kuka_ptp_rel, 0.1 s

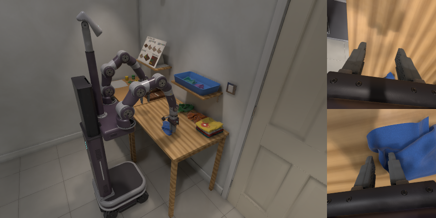R joints 2 37 29 92 0 22 -3, 452 -206 34, 1 0 -100, -1 100 0, 28. L joints -1 9 34 105 4 32 -92, 393 172 148, -1 -4 -100, 100 1 -1, 58. Torso joints 672. Base. Camera -294 -1190 951, 48 72 -50, 84 -54 2

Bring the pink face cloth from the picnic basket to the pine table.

R: PTP_REL {A1 -0.12, A2 -0.49, A3 -0.08, A4 0.34, A5 -0.01, A6 0.23, A7 0.13}
R: GRIP(31.4)
L: PTP_REL {A1 -0.30, A2 0.50, A3 -0.19, A4 -0.50, A5 0.00, A6 0.10, A7 2.98}
